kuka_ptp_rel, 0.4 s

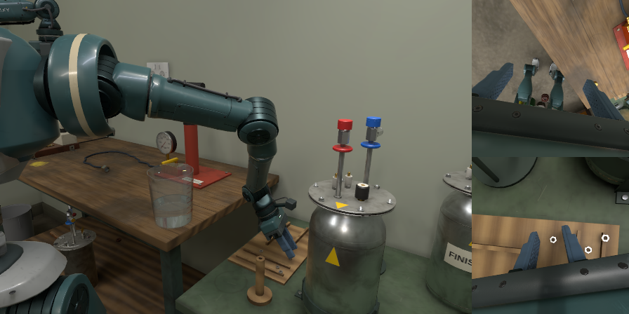R joints 27 77 -79 75 53 -58 -43, 224 -661 701, -25 -50 -83, -90 43 1, 36. L joints 118 12 -97 72 -63 98 -120, 484 27 1175, 0 0 -100, 0 -100 0, 110. Torso joints 415. Base. Camera -553 -408 1231, 95 -11 -29, -11 -99 0

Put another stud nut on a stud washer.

R: PTP_REL {A1 -0.70, A2 -2.48, A3 -0.22, A4 -2.91, A5 -0.43, A6 1.15, A7 0.19}
R: GRIP(15.6)
